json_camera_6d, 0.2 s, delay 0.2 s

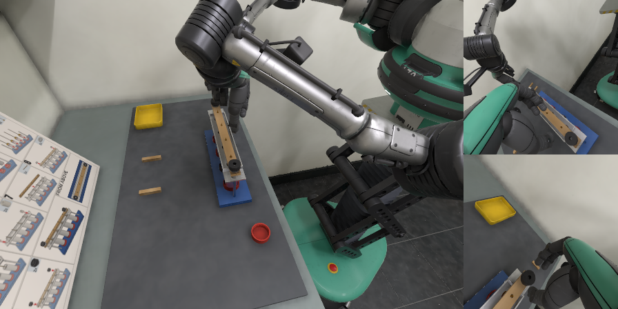R -50 -197 693, 1 70 72, -48 -63 61, 37, tips 15 21 124, 23 73 125, 6 73 125, -10 40 66, -21 39 59. L 11 -73 460, 1 70 71, -18 70 -69, 37, tips 15 -21 124, 23 -73 125, 6 -73 125, -10 -40 66, -22 -39 60. Base. Camera 551, 0 -70 -71
{"right": {"position": [-0.050, -0.197, 0.693], "rotation": [-0.878, 0.348, -0.329, -0.479, -0.629, 0.613], "gripper": 0.037, "thumb": [0.015, 0.021, 0.124], "index": [0.023, 0.073, 0.125], "middle": [0.006, 0.073, 0.125], "ring": [-0.010, 0.040, 0.066], "little": [-0.021, 0.039, 0.059]}, "left": {"position": [0.011, -0.073, 0.460], "rotation": [0.984, 0.123, -0.131, -0.179, 0.703, -0.688], "gripper": 0.037, "thumb": [0.015, -0.021, 0.124], "index": [0.023, -0.073, 0.125], "middle": [0.006, -0.073, 0.125], "ring": [-0.010, -0.040, 0.066], "little": [-0.022, -0.039, 0.060]}, "base": [0.000, 0.000, 0.000]}

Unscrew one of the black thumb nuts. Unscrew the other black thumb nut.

{"right": {"position": [-0.050, -0.197, 0.693], "rotation": [-0.878, 0.349, -0.329, -0.479, -0.628, 0.613], "gripper": 0.037, "thumb": [0.015, 0.021, 0.124], "index": [0.023, 0.072, 0.125], "middle": [0.006, 0.073, 0.125], "ring": [-0.010, 0.040, 0.066], "little": [-0.021, 0.039, 0.060]}, "left": {"position": [0.008, -0.036, 0.474], "rotation": [0.851, 0.371, -0.372, -0.525, 0.606, -0.597], "gripper": 0.037, "thumb": [0.015, -0.021, 0.124], "index": [0.023, -0.072, 0.125], "middle": [0.006, -0.073, 0.125], "ring": [-0.010, -0.040, 0.065], "little": [-0.021, -0.039, 0.060]}, "base": [0.000, 0.000, 0.000]}
